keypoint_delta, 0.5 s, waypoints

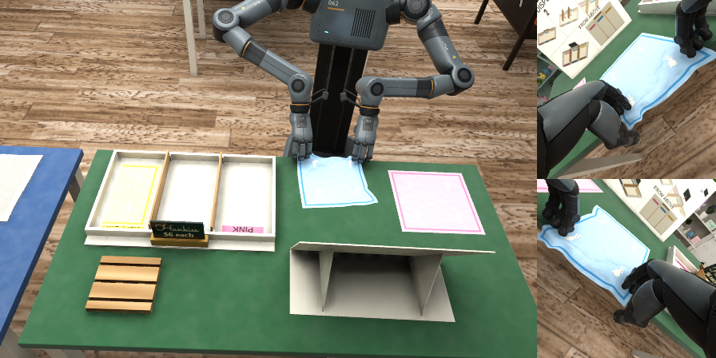R 158 1006 1051, -1 100 8, 8 8 -99, 44, tips 17 16 124, 26 76 125, 6 77 125, -15 77 121. L 344 1006 1048, 1 100 8, 10 -9 99, 43, tips 17 -16 123, 26 -76 125, 6 -77 124, -15 -77 121. Base. Camera 1825, 3 74 67, 100 -4 0

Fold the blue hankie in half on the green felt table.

R498502519502508461502491470t500500500i500500499m500499500 L502501519496510460496491469t500500500i500500500m500500500r500500500 B500500500
